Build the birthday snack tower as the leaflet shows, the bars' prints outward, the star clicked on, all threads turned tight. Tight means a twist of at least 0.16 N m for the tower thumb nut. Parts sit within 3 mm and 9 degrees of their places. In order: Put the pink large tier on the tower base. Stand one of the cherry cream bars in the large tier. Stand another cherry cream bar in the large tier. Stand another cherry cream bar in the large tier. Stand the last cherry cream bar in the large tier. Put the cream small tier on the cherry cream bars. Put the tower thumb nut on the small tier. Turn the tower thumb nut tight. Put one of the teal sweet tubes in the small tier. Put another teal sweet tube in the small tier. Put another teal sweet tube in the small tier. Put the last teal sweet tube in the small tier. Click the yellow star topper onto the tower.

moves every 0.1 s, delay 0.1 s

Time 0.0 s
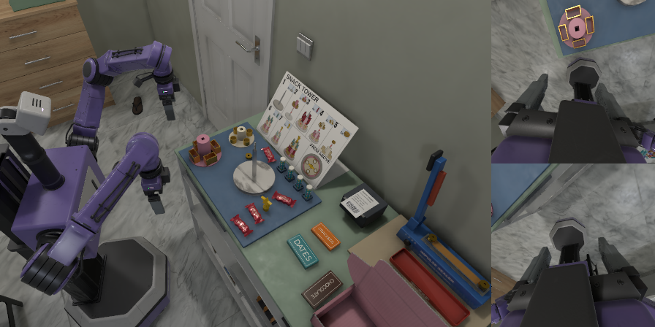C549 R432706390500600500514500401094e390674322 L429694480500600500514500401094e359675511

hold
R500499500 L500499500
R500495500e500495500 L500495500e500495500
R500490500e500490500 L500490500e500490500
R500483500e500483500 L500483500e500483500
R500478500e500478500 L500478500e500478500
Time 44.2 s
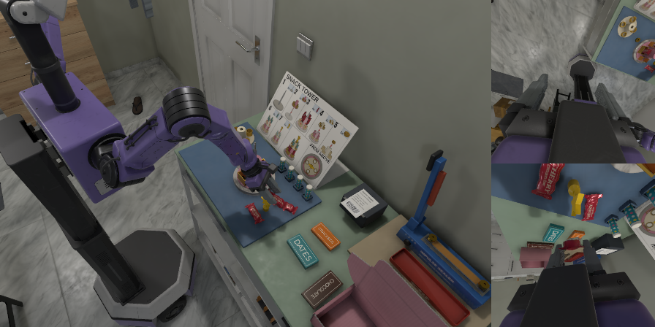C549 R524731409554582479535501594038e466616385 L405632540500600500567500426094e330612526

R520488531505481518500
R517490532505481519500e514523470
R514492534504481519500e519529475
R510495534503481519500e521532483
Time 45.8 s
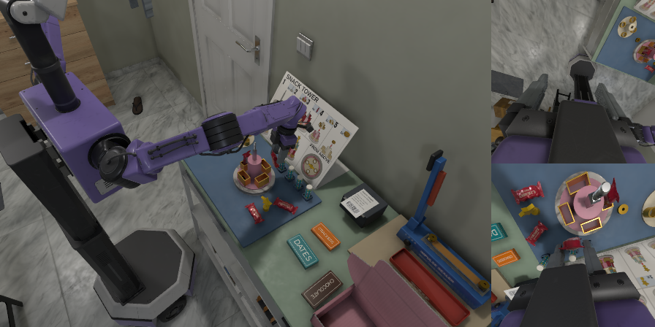C549 R525728451481598490458501591038e483643397 L405632540500600500567500426094e330612526

R476505526494486513500
R482504519495490510500
R489504511497494506500
R495505505
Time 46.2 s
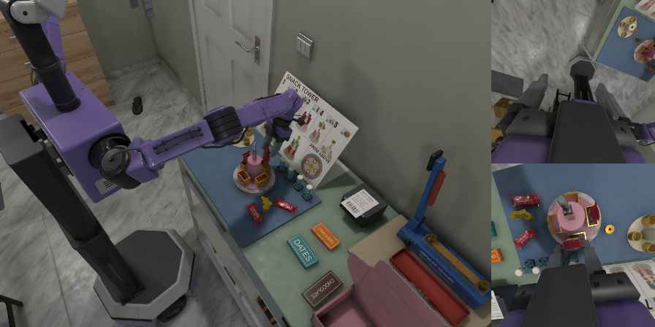C549 R518729459470593480445500583038e482649410 L405632540500600500567500426094e330612526

R498505501
R500504500
R500503500
R500503500
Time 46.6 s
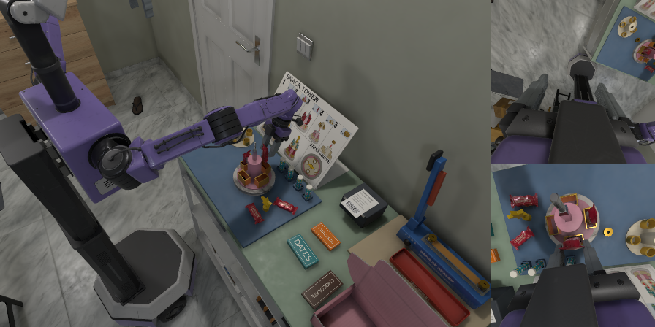C549 R517731460469593479443500582038e482651413 L405632540500600500567500426094e330612526

hold
hold
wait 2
R500504500500499500500
R500508500500498500500
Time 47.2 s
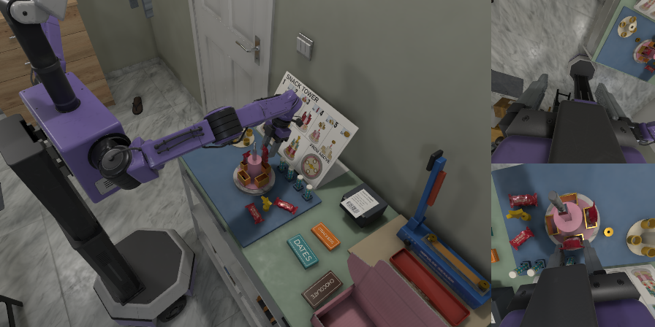C549 R517731460469593479444500583038e482652413 L405632540500600500567500426094e330612526

R500513500500497500500
R500516501500497499500
R500519501500496500500
R500520501500495500500
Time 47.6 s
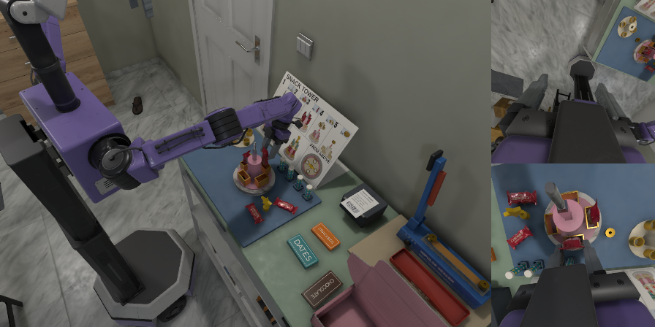C549 R518735460470593478441500581038e482653414 L405632540500600500567500426094e330612526

R500517500500495500500
R500514500500495500500
R500511500500496500500
R500508500500497500500
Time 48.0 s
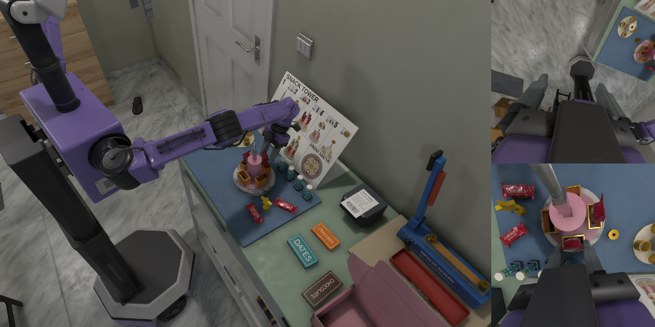C549 R518740460471593476437500578038e482657415 L405632540500600500567500426094e330612526

R500506500
hold
hold
hold
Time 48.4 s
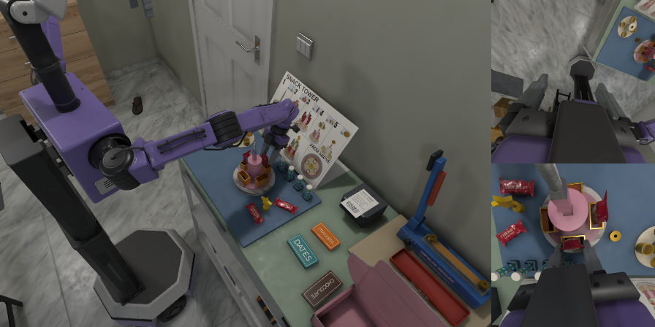C549 R518742460471593476435500576038e482658416 L405632540500600500567500426094e330612526

hold
R500501500500500500515
hold
hold
hold
